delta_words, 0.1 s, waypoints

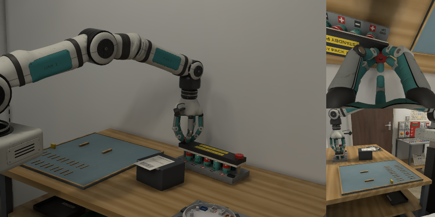R 108 546 1671, -1 100 0, -16 0 99, 22, tips 0 -19 147, 18 -6 147, 12 15 147, -11 15 146, -18 -6 146. Base. Camera 644, 1 26 97, 100 -4 0

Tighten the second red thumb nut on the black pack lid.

R right 0 cw 15 close 14t500511494i485505491m490487491r509488493l513504492 B500501500
